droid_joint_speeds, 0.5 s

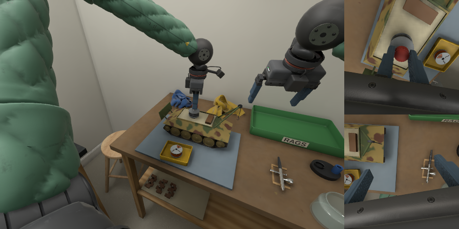R joints 99 27 -73 118 -92 95 63, 628 67 263, 30 17 -94, 48 -88 0, 110. L joints -24 138 20 123 -56 59 159, 623 322 160, 0 0 -100, -89 -45 0, 25. Torso joints 478. Camera 131 58 476, 65 52 -55, 62 -79 0

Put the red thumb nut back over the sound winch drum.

[0.00, 0.00, 0.00, 0.00, 0.00, 0.00, 0.00, 0.00, -0.07, -0.06, 0.05, 0.01, -0.10, 0.02, -0.33, 1.00, -0.001]
